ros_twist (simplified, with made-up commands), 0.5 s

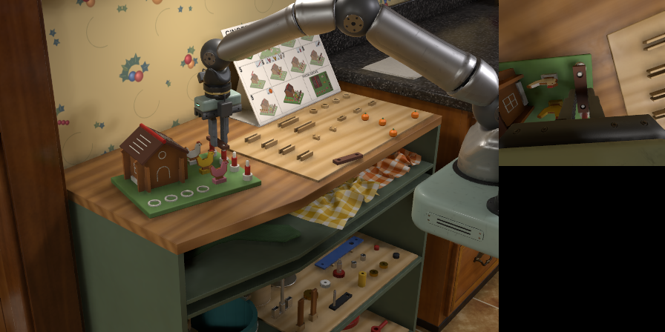R 630 290 70, 0 0 -100, -28 -96 0, 19. Base. Camera -483 1436 748, 60 -68 -43, -75 -66 -1

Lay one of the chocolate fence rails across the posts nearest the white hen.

twist: {linear: {x: 0.000, y: 0.000, z: -0.012}, angular: {x: 0.01, y: -0.01, z: 0.00}}
gripper: {position: 0.029}
cmd_vel: {linear: {x: 0.000, y: 0.000}, angular: {z: 0.000}}
